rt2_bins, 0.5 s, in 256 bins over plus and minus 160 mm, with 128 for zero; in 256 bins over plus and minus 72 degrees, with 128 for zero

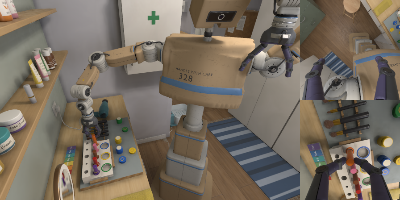R 318 -537 909, 0 0 -100, -41 91 0, 15, tips 0 -16 145, 0 16 146. L 169 226 1387, 0 0 -100, 0 -100 0, 126, tips 0 75 146, 0 -74 147. Base. Camera 844 52 1620, -78 -32 -54, -38 93 -1

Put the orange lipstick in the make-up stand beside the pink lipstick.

0 128 129 106 128 128 128 227 128 120 131 128 140 132 128 128 128 128 128 128 0 128 128 128 128 128 128 128 128 128
